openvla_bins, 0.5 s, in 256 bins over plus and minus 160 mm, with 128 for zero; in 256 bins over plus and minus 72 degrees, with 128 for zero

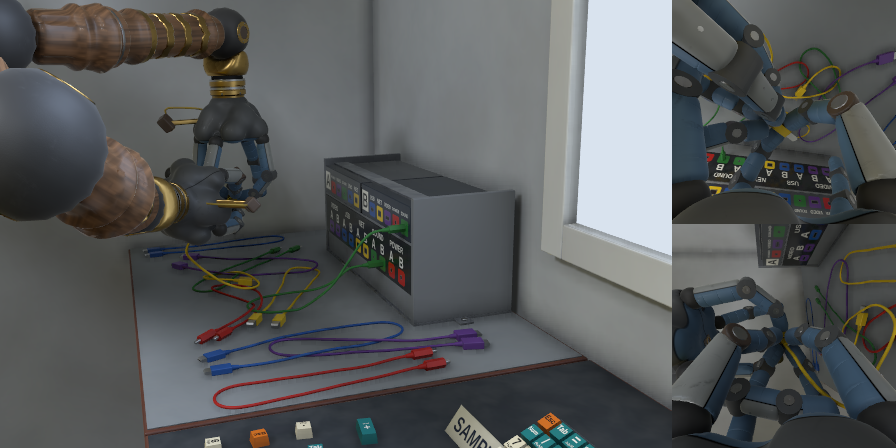R -184 -41 1192, 29 -6 96, -69 67 25, 13, tips 0 -16 179, 15 0 179, 0 16 179, -15 0 179. L -175 -38 1226, 3 97 23, -96 -4 29, 7, tips 0 13 161, 115 0 178, -1 -13 162, -115 0 177. Base. Camera 1209, -3 -97 -23

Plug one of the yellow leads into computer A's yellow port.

129 125 131 128 128 128 0 128 133 127 122 128 126 128 123 126 131 128 126 128 126 127 128 128 128 0 128 132 131 128 128 128 128 122 132 128 128 128 128 128 128
